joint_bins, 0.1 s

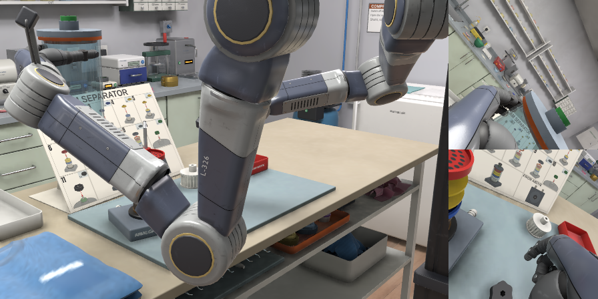R joints 48 57 -103 92 19 -70 82, 526 -186 97, 1 3 -100, 94 -34 0, 57, tips 15 -2 124, 15 96 125, 6 43 75, -10 40 66, -21 39 59. L joints 16 19 6 103 73 -58 38, 560 174 426, 34 -93 12, -94 -34 0, 94, tips 13 7 124, 20 -101 125, 4 -102 126, -13 -102 122, -28 -103 103. Torso joints 734. Base. Camera -280 663 515, 65 -70 -28, -73 -68 0

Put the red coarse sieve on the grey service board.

131 127 133 133 129 130 130 111 128 133 128 128 125 128 128 128 128 128 128 128 128 128 128 128 128 128 128 128 128 128 211 128 128 128 128 128 128 128 128 128 128 128 128 128 128 128 128 128 128 128
